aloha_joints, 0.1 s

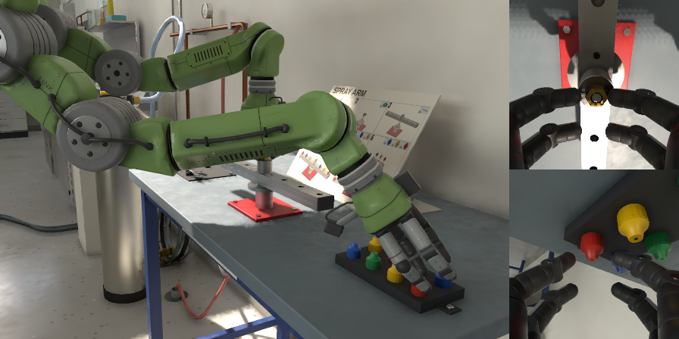R joints 32 5 30 65 150 72 85, 577 -547 54, 45 -45 -77, 71 71 0, 35, tips 18 -25 146, 18 25 146, -18 26 147, -18 -26 147. L joints -27 41 8 59 127 138 155, 582 -60 115, 0 0 -100, -100 -1 0, 22, tips 19 19 131, 18 -19 131, -18 -19 131, -18 19 130. Torso joints 751. Base. Camera 86 -923 328, 47 85 -23, 88 -48 1
[-0.475, 0.709, 0.145, 1.036, 2.221, 2.415, 2.707, 0.17, 0.019, 0.019, 0.131, 0.018, -0.019, 0.131, -0.018, -0.019, 0.131, -0.018, 0.019, 0.130, 0.553, 0.088, 0.515, 1.142, 2.625, 1.254, 1.484, 0.27, 0.018, -0.025, 0.146, 0.018, 0.025, 0.146, -0.018, 0.026, 0.147, -0.018, -0.026, 0.147, 0.751, 0.000, 0.000, 0.000]

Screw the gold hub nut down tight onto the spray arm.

[-0.478, 0.704, 0.137, 1.056, 2.207, 2.434, 2.862, 0.17, 0.019, 0.019, 0.131, 0.018, -0.020, 0.131, -0.018, -0.019, 0.130, -0.018, 0.019, 0.130, 0.552, 0.089, 0.514, 1.141, 2.625, 1.253, 1.484, 0.27, 0.018, -0.025, 0.146, 0.018, 0.025, 0.147, -0.018, 0.026, 0.147, -0.018, -0.026, 0.147, 0.751, 0.000, 0.000, 0.000]
